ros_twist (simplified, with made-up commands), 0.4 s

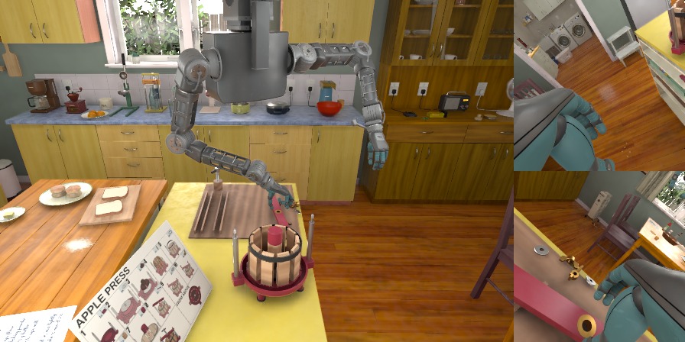R 215 41 922, 1 1 -100, 31 95 1, 54, tips 15 13 124, 24 81 126, 6 82 125, -10 40 66. L 389 404 1122, 0 0 -100, -94 33 0, 36, tips 15 -22 124, 24 -73 125, 6 -73 125, -10 -40 67. Base. Camera 1245 -629 1692, -79 43 -44, 47 88 0

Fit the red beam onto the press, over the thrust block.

right_twist: {linear: {x: -0.001, y: -0.005, z: -0.033}, angular: {x: -0.03, y: 0.02, z: 0.00}}
right_gripper: {position: 0.054}
right_thumb: {thumb_x: 0.000, thumb_y: 0.000, thumb_z: 0.000}
right_index: {index_x: 0.000, index_y: 0.000, index_z: 0.000}
right_middle: {middle_x: 0.000, middle_y: 0.000, middle_z: 0.000}
right_ring: {ring_x: 0.000, ring_y: 0.000, ring_z: 0.000}
left_twist: {linear: {x: 0.000, y: 0.000, z: 0.000}, angular: {x: 0.00, y: 0.00, z: 0.00}}
left_gripper: {position: 0.036}
left_thumb: {thumb_x: 0.000, thumb_y: 0.000, thumb_z: 0.000}
left_index: {index_x: 0.000, index_y: 0.000, index_z: 0.000}
left_middle: {middle_x: 0.000, middle_y: 0.000, middle_z: 0.000}
left_ring: {ring_x: 0.000, ring_y: 0.000, ring_z: 0.000}
cmd_vel: {linear: {x: 0.000, y: 0.000}, angular: {z: 0.000}}
